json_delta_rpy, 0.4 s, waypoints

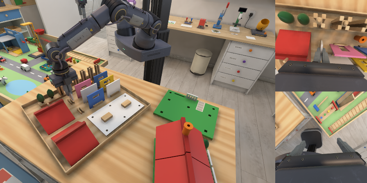R 374 -243 1049, 0 0 -100, 0 -100 0, 110. L 627 346 834, 0 0 -100, -95 -32 0, 5. Base. Camera 620 1011 1345, -40 -65 -65, -87 49 4

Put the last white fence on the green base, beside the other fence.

{"right": {"position": {"x": -0.1, "y": 0.1, "z": 0.1}, "rotation": {"roll": 0.0, "pitch": -0.1, "yaw": 0.0}}, "left": {"position": {"x": -53.3, "y": 22.1, "z": 71.1}, "rotation": {"roll": -0.5, "pitch": 0.0, "yaw": 1.3}, "grip": 0.00}, "base": {"forward": -0.2, "left": 0.1, "turn_left": 0.0}}
